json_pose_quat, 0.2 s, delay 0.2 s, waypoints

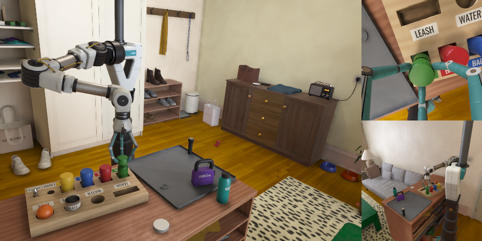R 419 -355 129, 0 0 -100, -92 -40 0, 45, tips 0 -29 199, 25 15 199, -25 15 199. Base. Camera 1262 -1061 738, -56 75 -35, 78 62 8
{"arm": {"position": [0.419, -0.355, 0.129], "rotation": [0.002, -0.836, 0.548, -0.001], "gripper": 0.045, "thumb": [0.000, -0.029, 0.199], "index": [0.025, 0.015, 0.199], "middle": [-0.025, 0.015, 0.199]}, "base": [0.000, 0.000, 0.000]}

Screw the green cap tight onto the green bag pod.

{"arm": {"position": [0.420, -0.355, 0.128], "rotation": [-0.002, -0.833, 0.553, 0.000], "gripper": 0.030, "thumb": [0.000, -0.014, 0.195], "index": [0.003, 0.001, 0.193], "middle": [-0.003, 0.003, 0.192]}, "base": [0.000, 0.001, 0.000]}
